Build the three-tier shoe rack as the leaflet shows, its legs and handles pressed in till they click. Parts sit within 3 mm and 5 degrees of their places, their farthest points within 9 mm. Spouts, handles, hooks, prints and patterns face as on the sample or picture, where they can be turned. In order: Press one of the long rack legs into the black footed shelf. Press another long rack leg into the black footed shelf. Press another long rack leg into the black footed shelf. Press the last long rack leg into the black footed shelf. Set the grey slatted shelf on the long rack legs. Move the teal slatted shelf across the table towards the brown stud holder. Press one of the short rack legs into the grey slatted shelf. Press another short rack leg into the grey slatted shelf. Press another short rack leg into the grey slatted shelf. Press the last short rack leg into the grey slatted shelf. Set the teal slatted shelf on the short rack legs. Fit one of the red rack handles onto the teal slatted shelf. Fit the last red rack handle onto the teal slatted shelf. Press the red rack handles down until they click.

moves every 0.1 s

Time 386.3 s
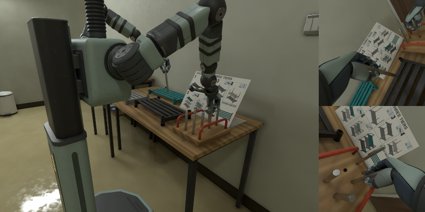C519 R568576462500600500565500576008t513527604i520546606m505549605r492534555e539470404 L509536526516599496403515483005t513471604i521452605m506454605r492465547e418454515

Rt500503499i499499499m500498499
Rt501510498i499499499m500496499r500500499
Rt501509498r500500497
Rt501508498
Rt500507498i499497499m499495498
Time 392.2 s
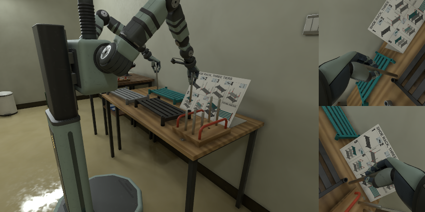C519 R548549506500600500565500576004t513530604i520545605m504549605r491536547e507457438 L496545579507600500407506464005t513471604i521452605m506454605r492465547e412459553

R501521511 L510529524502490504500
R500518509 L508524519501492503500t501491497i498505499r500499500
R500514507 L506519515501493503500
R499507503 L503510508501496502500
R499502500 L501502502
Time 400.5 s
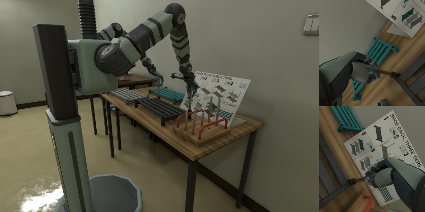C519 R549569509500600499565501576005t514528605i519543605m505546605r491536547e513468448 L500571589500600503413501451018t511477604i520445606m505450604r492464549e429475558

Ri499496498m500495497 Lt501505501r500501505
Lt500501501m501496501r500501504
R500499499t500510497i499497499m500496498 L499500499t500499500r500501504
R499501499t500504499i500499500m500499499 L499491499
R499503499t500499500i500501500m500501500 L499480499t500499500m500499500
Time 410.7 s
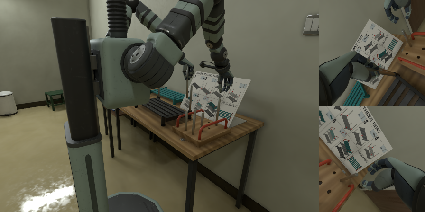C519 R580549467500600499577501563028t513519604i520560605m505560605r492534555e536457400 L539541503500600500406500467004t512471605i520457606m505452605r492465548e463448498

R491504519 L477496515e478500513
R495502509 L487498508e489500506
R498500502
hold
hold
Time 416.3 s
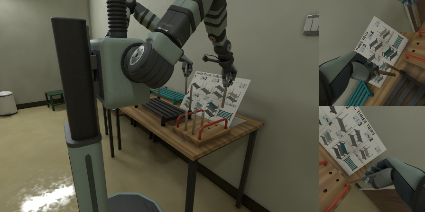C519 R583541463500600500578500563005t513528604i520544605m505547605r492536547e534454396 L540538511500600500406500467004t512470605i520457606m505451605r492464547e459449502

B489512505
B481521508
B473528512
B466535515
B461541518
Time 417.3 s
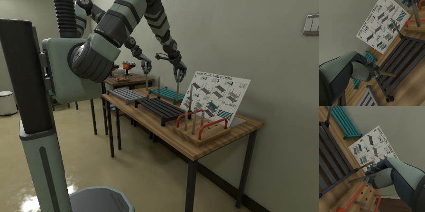C519 R523541491500600500570500572005t513528604i520544605m505547605r492536547e486453418 L475538535500600500410500456004t512470605i520457606m505451605r492464547e399449515

Li499501499 B458543518
Li500501499 B464538516
Li500501499 B469533514
Ri500499500m499494497 Lt502489496i500501499m500506498 B476525511
Lt502488496i499501499 B484517508
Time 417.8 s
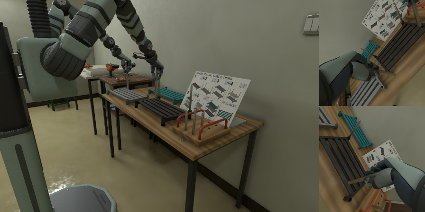C519 R495541502500600500566500575005t513528604i520545605m505547605r492536547e460454427 L445538543500600500413500451003t512470605i520457606m505451606r492464547e368449519

Li499501499m500506497 B492509504
hold
Li499502499
hold
Lt502488496
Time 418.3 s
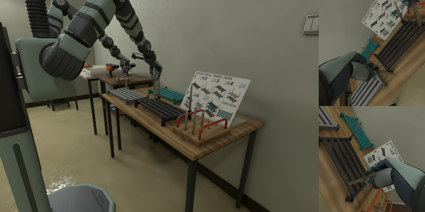C519 R494542502500600500566500575005t513528604i520544605m505547605r492536547e457454428 L444539543500600500413500451003t512470605i519457606m505451605r492464547e365449519

hold
hold
hold
L501500499
hold
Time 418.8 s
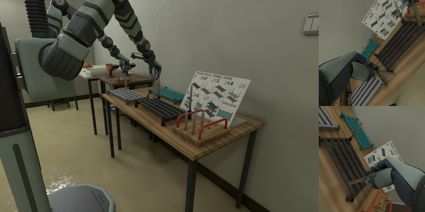C519 R494541502500600500566500575005t513528604i520544605m505547605r492536547e457453428 L443538543500600500413500451003t512470605i519457606m505451605r492464547e364449519

hold
R502503494 L502504504
R508509487 L508512512
R514517480 L514521520
R519523475 L519528526
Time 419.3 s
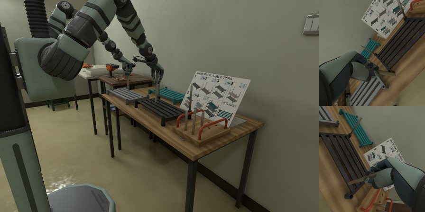C519 R498546497500600500566500575005t513528604i520544605m505547605r492536547e460455426 L447545549500600500413500451003t512470605i519457606m505451605r492464547e369452523

R520524473 L520530528
R518522473 L518528526
R515518476 L515523522
R512514481500499500500 L512518517
R507509487 L507512511
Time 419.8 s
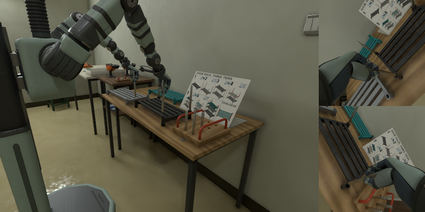C519 R507557485500600500565500576005t513528604i520544605m505547605r492536547e469459420 L456558562500600500413500451003t512470605i519457606m505451605r492464547e381465531

R502504494
hold
hold
L499499500
hold
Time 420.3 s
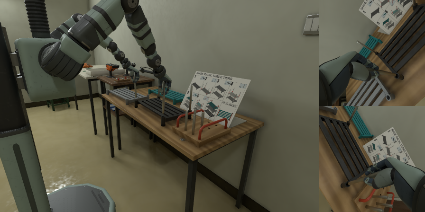C519 R507558484500600500565500576005t513528604i520544605m505547605r492536547e470460420 L456559563500600500413500451003t512470605i519457606m505451605r492464547e382466532

hold
hold
R500500499
R500503499 L499503499
R500507499 L499508499
R500510499 L499511500i500501499m500507497
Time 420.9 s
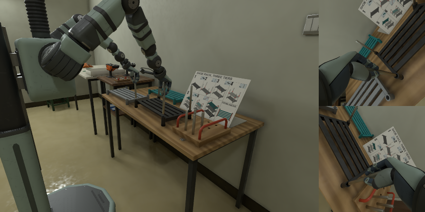C519 R507559484500600500565500576005t513528604i520544605m505547605r492536547e470461420 L456561563500600500413500451003t512470605i519457606m505451605r492464547e383467532

R500511499 L499510500
R500510499 L500509499
R499509499 L500509497
R499509497 L502509495
R500507496 L503507495
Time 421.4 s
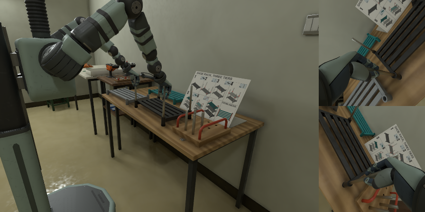C519 R507565484500600500565500576005t513528604i520544605m505547605r492536547e472464422 L457566562500600500413500451003t512470605i520457606m505451605r492464547e385470533

R500504497 L502504496
R499501498
hold
hold
L499501500
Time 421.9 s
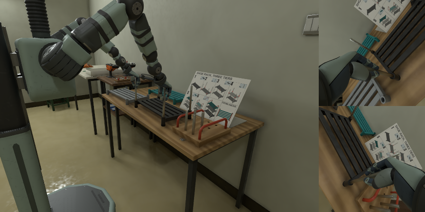C519 R508566483500600500565500576005t513528604i520544605m505547605r492536547e473464422 L458568561500600500413500451003t512470605i520457606m505451605r492464547e386471533

L499505500
L499511499
L499515499
L499520499
L499522500t500488496i500498500m500506498
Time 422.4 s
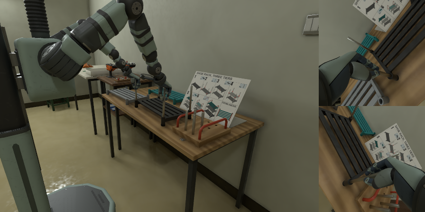C519 R507566483500600500565500576005t513528604i520544605m505547605r492536547e473464422 L458572561501600501413501451001t514470605i519460605m505452605r492464547e388474534

L497521500t500488496i499501498m500505498
L496523499
hold
hold
Li500501500
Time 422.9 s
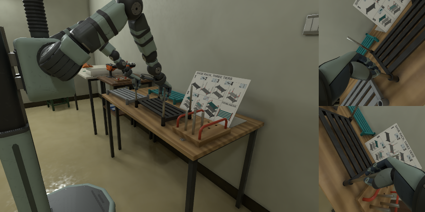C519 R507566483500600500565500576005t513528604i520544605m505547605r492536547e473465422 L459573562502600500413502451000t518469605i518460603m505455604r492464547e388475535

hold
R500500501 L493520498500500502500
R500503501t498507498 L493517499
R500506502 L493513499
R500511502 L494507499
R499514501 L494500499
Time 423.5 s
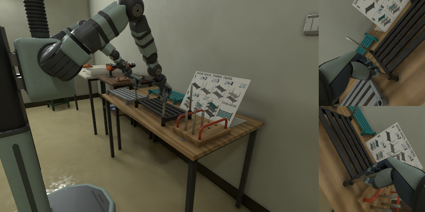C519 R508569483500600501565500576005t512528604i520544605m505546605r492536547e474466423 L459572561501600499413500451000t518469604i519459604m505454604r492464547e388475535

R499517499t499509497i499499499 L495496499i500503499
R498518498t500511497i499498499 L496494500
R497521496t502512497i499496498 Lm500504498
R498523495
hold
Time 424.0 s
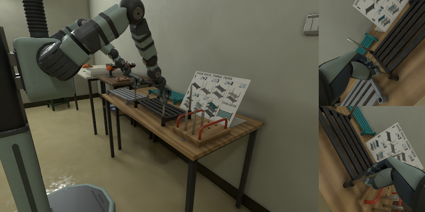C519 R508571484501600502565498576005t512525604i520542604m505544604r492536547e475469425 L457571560500600500413500451000t518467604i520458605m505452605r492464547e388473534

R498523495r500501499
L501499502
hold
hold
R500523495
R501523495
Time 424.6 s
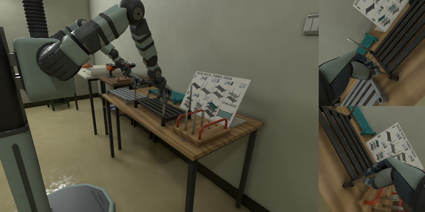C519 R508571485501600502565498576005t512525605i520542604m505543603r492537547e475469425 L457571560500600500413500451000t518467604i520458605m505452605r492464547e388473534

R499523497
R497523498
R494523497
R492522495
R493522492
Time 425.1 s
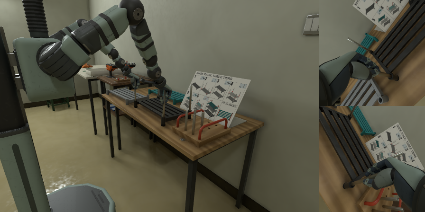C519 R508571485502600501565498576005t512524605i519541603m505543603r492537547e475469426 L457571561500600500413500451000t518467604i520458605m505452605r492464547e388473534

R494522490
R496523489
R499523490
R501522491498500502500
R503522493
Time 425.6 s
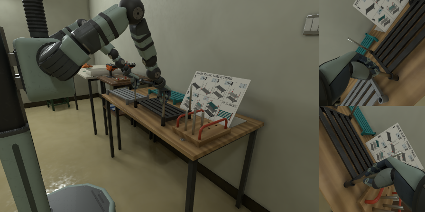C519 R507571484502600502565497576005t512525605i519541604m505544604r492537547e475468424 L457571560500600500413500451000t518467604i520458605m505452605r492464547e388473534

R502522495
R500522497
hold
hold
R500518496 L501502503
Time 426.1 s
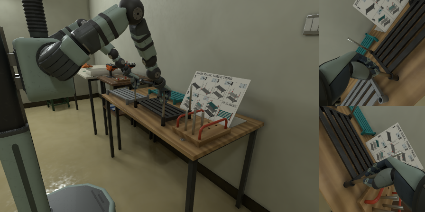C519 R507571484502600502565497576005t513525605i519541604m505543603r492537547e475469425 L457570560500600500413500451000t518467604i520458605m505452605r492464547e388473534

R500514496 L502504503t496496498i500499500m500502499r500501502
R500507496 L501504502t495506500i501490501m500494500r500502505
R500501497 L500503502t495513501i501484501m500488501r500501505
R501497498 Lt495514501i500484501m500488501r500501505
R501494498 Lt495513500i499490500r500501505
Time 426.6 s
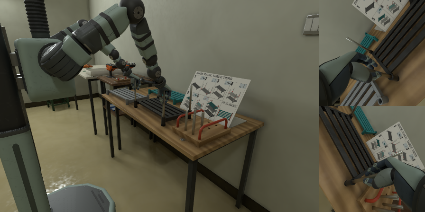C519 R507571484500600500565500576005t513526605i520542604m505544604r492537547e474467424 L458572561500600500413500451016t516475605i521448606m505445605r492466552e388474534

R499494498 Lt496508499
Lt499502500r500500502
Rt500511497i499496499m500494498 Lt500498500
hold
Rt500508498i499497499m500495498
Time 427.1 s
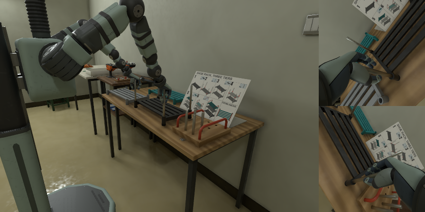C519 R507569483500600500565500576004t513527605i520543605m505546605r492537547e474466424 L458572561500600500413500451029t512482604i520441605m505440606r492466556e387473534

R500501499t500503499i499499499m500498498 L499495499
R500503499t500499500i500501500m500500499 L499489499
R499502499m500501500 L499483499
Ri500501500m500501500 L499480499
Rt500499500i500502500m500501500 L499477500
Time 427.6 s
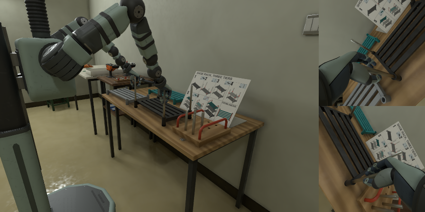C519 R508570483500600500565500576007t513525605i520544605m505547605r492537547e474467424 L458565561500600500413500451028t512481604i520441605m505440606r492466556e385469533

R499499500t500497500i500503500m500503500 L499474499
R499490500t500494500i500509500m500509500r500499502 L500473499
R499478499t500492500i500513501m500512500r500498505 L500474499
R499465499t500495500i500512501r500498506 L499476499e493492497
R499458500r500498506 L499477499
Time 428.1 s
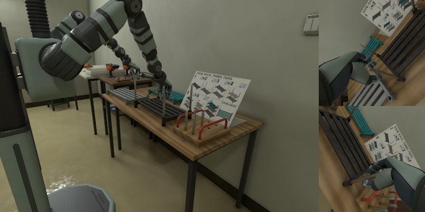C519 R508562483500600500565500576026t513518605i520556605m505558605r492535551e471462421 L458552561500600500413500451028t512481604i520441605m505440606r492466556e381462529

R499457500t500501500r500499504 L499480500
R499460500t500502500m500499500 L499482500t501501500i500498500m500499500
R500467499t500499500i500503500m500502500r500500502 L499485499t501504500i500495500m500496500
R500473499t500495500i500506500m500506500r500500501 L500487499t500506500i500494500m500494500
R500485499t500494500i500506500 L499493499t500505500
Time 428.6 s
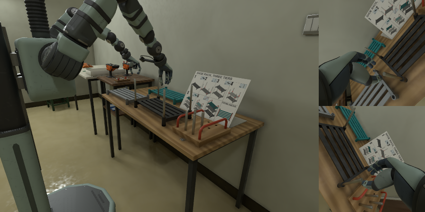C519 R507542483500600500565500576031t513518605i520561606m505561605r492534555e463452414 L458543561500600500413500451035t513484604i520437606m505437606r492466556e378459527

hold
hold
hold
hold
L499499499
hold
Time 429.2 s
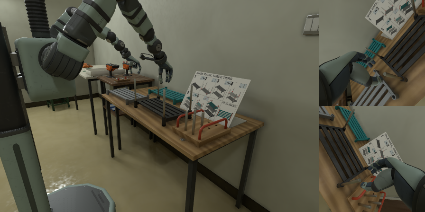C519 R508541483500600500565500576039t513513605i520565606m505565605r492534555e463452414 L457543561500600500413500451040t513487604i520435605m505434606r492466556e378458527

R498500500
hold
hold
hold
B501502500
B503507502
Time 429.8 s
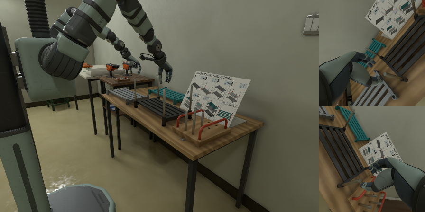C519 R507541484500600500565500576039t513513605i520565606m505565605r492534555e463452414 L457543561500600500413500451040t513487604i520435605m505434606r492466556e378458527

B506516504
B510526506
B513535508
B516543510
R498499501 B519549512
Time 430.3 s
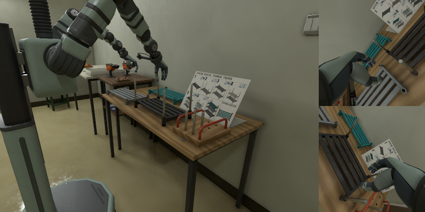C519 R501541502500600500563500577039t513513605i520565606m505565605r492534555e458452432 L449543579500600500414500449040t513487604i520435605m505434606r492466556e370459542

B521555513
B522559514
B524563515
B525565515
B525566516
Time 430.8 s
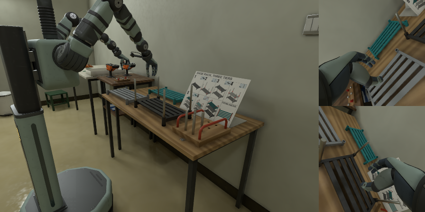C519 R486541541500600500559500581039t513513605i520565606m505565605r492534555e446452468 L430542615500600500417500444040t513487604i520435605m505434606r492466556e353458574

B523564515
B523562515
B522559514
R500499498 B520553513
B518547511
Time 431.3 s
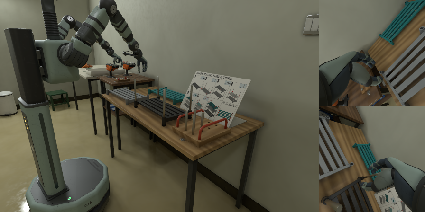C519 R467541580500600500555500584039t513513605i520565606m505565605r492534555e432452505 L408543651500600500420500440040t513487604i520435605m505434606r492466556e333458606

B515539509
B512532507
B509523506
B506515504
hold
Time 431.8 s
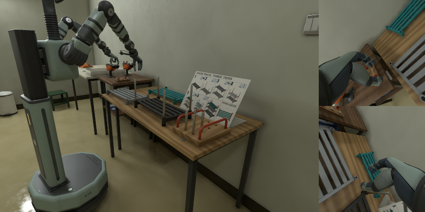C519 R458541598500600500552500585039t513513605i520565606m505565605r492534555e425452522 L396543667500600500422500438040t513487604i520435605m505434606r492466556e323458620

hold
hold
hold
hold
R499500501500501500500
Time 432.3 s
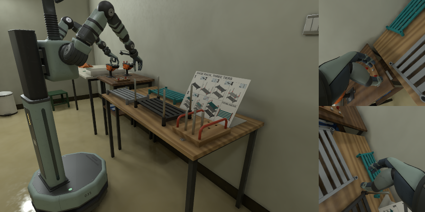C519 R458541598500600500552500585039t513513605i520565606m505565605r492534555e425452522 L397543667500600500422500438040t513487604i520435605m505434606r492466556e323458621

R502503501500504501500 L498504499499497499500
R505507502501509501500 L497508497499494499500
R508510503501514502500 L496512497499491499500
R509512504501517502500 L495514498498490498500
R510513505501518503500 L493517497497488498500
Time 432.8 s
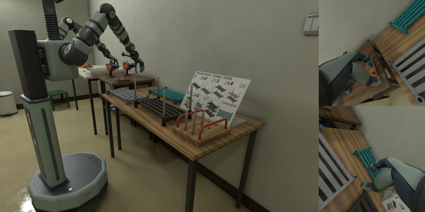C519 R461545599497600502568501574039t513513605i520565606m505565605r492534555e425454528 L395548666502600498429500429040t513487604i520435605m505434606r492466556e324460622

R509514505501519503500 L493518497497486498500
R511516505502520502500 L493517497497486498500
R512519505503519501500 L493517497498486497500
R511519505504519501500 L491522496498486497500
R509517505504519501500 L489525495499486497500
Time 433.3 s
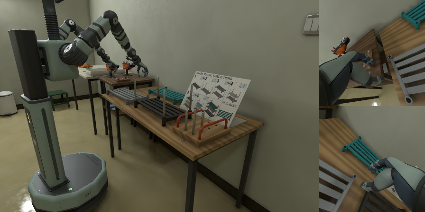C519 R467555603494600508589502546039t513513605i520565606m505565605r492534555e427462538 L392558665508600494450499414040t513487604i520435605m505434606r492466556e327463624

R508516504504519501500 L488524494499486496500
R507516503504519500500 L489521494499486496500
R506516502505519500500 L489519494499487496500
R506517502505519500500 L488519494500487496500
R505516501505519499500 L488518493500486495500
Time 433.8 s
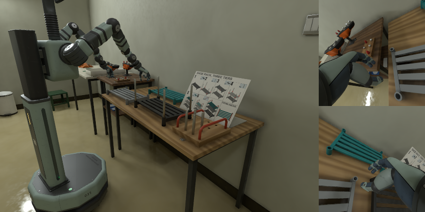C519 R472564606497598518599501512039t513513605i520565606m505565605r492534555e427471546 L386570663516599496473500404040t513487604i520435605m505434606r492466556e330468627

R504516501506519499500 L488518492500487494500
R503516500506518498500 L487516491501487494500
R502516498506518498500 L487516491501487494500
R501517498507518498500 L487515490501488492500
R501517497507518498500 L486514488501489491500
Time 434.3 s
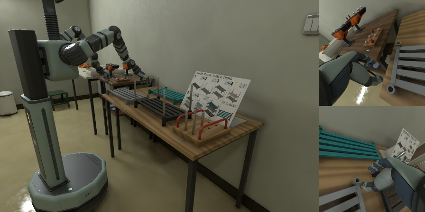C519 R474573606508596528597499478039t513513605i520565606m505565605r492534555e427481554 L380579658529596502497503400040t513487604i520435605m505434606r492466556e333474629

R499517496507518497500 L486514486501489491500
R498517495507518497500 L487512485501489491500
R498516494507518496500 L489510485500491490500
R498514494507517496500 L491507487499493490500
R497511494507516496500 L492505489499494491500
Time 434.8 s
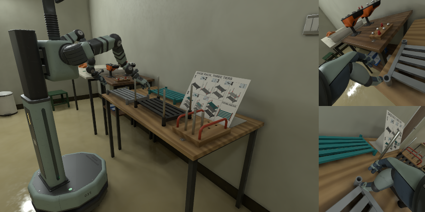C519 R474582605524591535585498447039t513513605i520565606m505565605r492534555e425492560 L374585652544589509515502401040t513487604i520435605m505434606r492466556e337480631

R497510495506514497500 L493504490500495492500
R498509495504511498500 L495504490500496493500
R498507496503508498500 L497502492500497494500
R498503497502505498500 L498501494
hold
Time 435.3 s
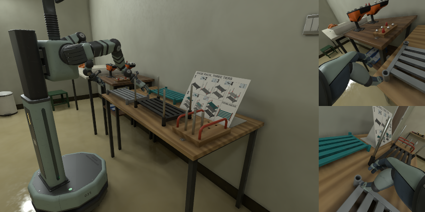C519 R473586603534587537573500432039t513513605i520565606m505565605r492534555e423498562 L372587648553584512521500402040t513487604i520435605m505434606r492466556e339485632

L499499499
hold
hold
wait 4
R501499499
hold
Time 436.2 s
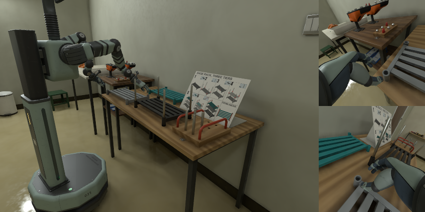C519 R473585603535586536573499432039t513513605i520565606m505565605r492534555e423499563 L372586648553584512521500402040t513487604i520435605m505434606r492466556e339485632

hold
hold
R504509502500499501500 L505509500
R508519505 L511519501500499500500
R509525508 L514524502
R509524508501500500500t500504500i500497500m500498500 L514522502t500497500i500502500m500502500
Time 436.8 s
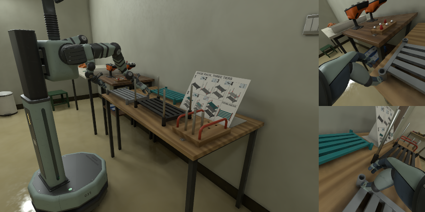C519 R476592605533587536574500433039t513513605i520565606m505565605r492534555e423506564 L376593649553584512522500402040t513487604i520435605m505434606r492466556e343491632

R507519507t500507500i500494500m500495500 L511518501t500494500i500505500m500506500
R505513504 L508513500i500505500
R502506502t500506500i500494500m500495500 L504507499t500495500i500506500m500506500
R500501500t500501500i500494500m500495500 Lt500496500i500506500m500506500
Ri500494500m500495500 L500499499t500496500i500506500m500506500
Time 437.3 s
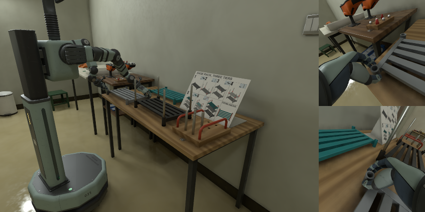C519 R479599608533587537574500433027t513519605i520558606m505560605r492534555e421515565 L379600650553584512522500402028t513481605i520441606m505441606r492466556e346497631

Ri500494499m500495500 Lt500496500i500506500m500506500
Ri500494499m500495500 Lt500496500i500502500m500506500
Ri500494500m500495500 Lt500501500m500506500
Ri500498500m500495500 L500499499t500497499i500504499m500502499
Rt500506499m500499500 Lt501490497i499507498m500504497r500500498
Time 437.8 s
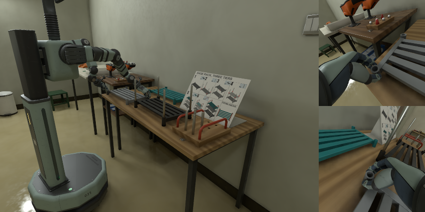C519 R479599608534587537574500433020t513519605i520551606m505552606r492534555e421515565 L379599650553584512522500402020t513479605i520445606m505447606r492466556e346497631

Rt501513497i499497498m500497498r500500499 Lt502482495i499509497m500506496
Rt501519495i498494497m500494496r500500497 Lt502481494i499509497m500508496r500500497
Rt501518495i498492497m500492496
Rt501517495i498491497m500491496 Lt501483495r500500498
Rr500500498 Li499509497r500500498
Rr500500498 Lr500500498
R500497498r500500498 L500497499
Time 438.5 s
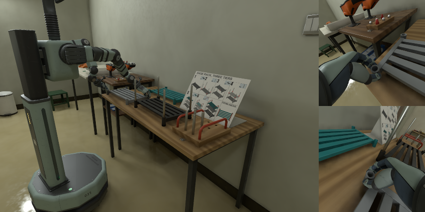C519 R479599608533587537574500433017t513522604i519551605m505553605r492534551e421515565 L379600650553584512522500402018t513477604i520446605m506448605r492466551e346497631

R500487498 L500487498r500500498
R500475498r500500498 L499475498
R500463498500499500500 L499464495500499500500
R501457497500498500500 L498458491r500499498
R503457497500497500500i499492497r500501498 L498457486500497500500
